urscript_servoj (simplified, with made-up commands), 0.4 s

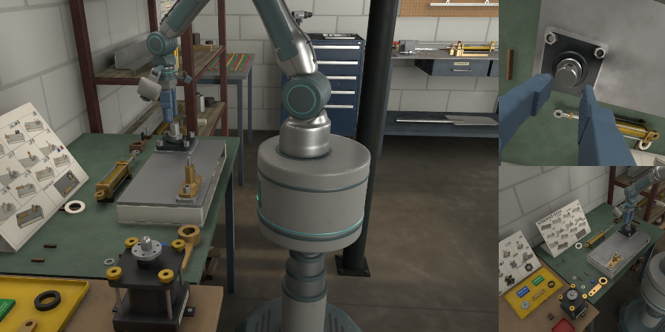R joints 15 21 115 0 44 -16, 488 -125 1007, 0 0 -100, -1 100 0, 40. Torso joints 207. Base. Camera 69 1198 1441, 10 -91 -41, -99 -11 0
servoj([0.2653, 0.3704, 2.0000, 0.0034, 0.7723, -0.2768])
rq_move(141)
set_torso([0.207])
set_base([0.000, 0.000, 0.0000])

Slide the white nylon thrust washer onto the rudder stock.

servoj([0.0956, 0.4947, 1.8487, 0.0254, 0.7515, -0.0156])
rq_move(73)
